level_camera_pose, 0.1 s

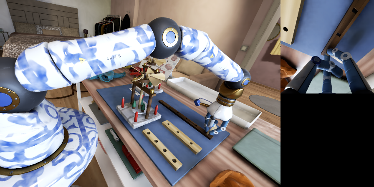R 362 365 420, 0 100 0, 81 0 58, 14, tips 0 28 99, 8 4 147, -8 4 147. Base. Camera 408, 7 47 88, 99 -14 0
R590591355500600500581500558014t500500500i500500500m500500500 B500500500

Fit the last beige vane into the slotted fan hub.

R590591355500600500581500558012i485500493m515499493
